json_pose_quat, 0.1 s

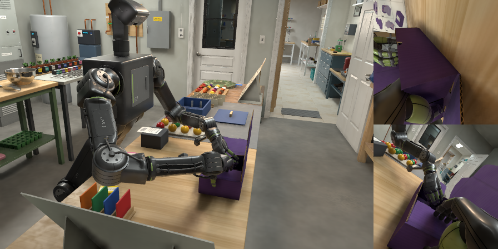R 451 -103 78, 0 39 -92, 9 92 39, 62, tips 15 10 124, 21 86 125, 4 86 125, -13 85 121, -27 86 109. L 484 110 21, 77 9 -64, -3 99 10, 0, tips 16 -40 125, 21 -53 126, 4 -51 124, -12 -50 120, -27 -49 109. Base. Camera 594 -1028 617, -26 90 -34, 96 29 3
{"right": {"position": [0.451, -0.103, 0.078], "rotation": [0.010, -0.046, -0.979, -0.198], "gripper": 0.062, "thumb": [0.015, 0.010, 0.124], "index": [0.021, 0.086, 0.125], "middle": [0.004, 0.086, 0.125], "ring": [-0.013, 0.085, 0.121], "little": [-0.027, 0.086, 0.109]}, "left": {"position": [0.484, 0.110, 0.021], "rotation": [0.422, 0.006, 0.905, 0.053], "gripper": 0.000, "thumb": [0.016, -0.040, 0.125], "index": [0.021, -0.053, 0.126], "middle": [0.004, -0.051, 0.124], "ring": [-0.012, -0.050, 0.120], "little": [-0.027, -0.049, 0.109]}, "base": [0.000, 0.000, 0.000]}

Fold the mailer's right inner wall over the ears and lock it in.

{"right": {"position": [0.452, -0.103, 0.057], "rotation": [0.006, -0.047, -0.993, -0.110], "gripper": 0.051, "thumb": [0.015, 0.015, 0.124], "index": [0.021, 0.080, 0.125], "middle": [0.004, 0.081, 0.126], "ring": [-0.013, 0.080, 0.121], "little": [-0.027, 0.082, 0.109]}, "left": {"position": [0.484, 0.112, 0.009], "rotation": [0.445, 0.009, 0.894, 0.054], "thumb": [0.020, -0.076, 0.106], "index": [0.019, -0.031, 0.116], "middle": [0.004, -0.044, 0.120]}}
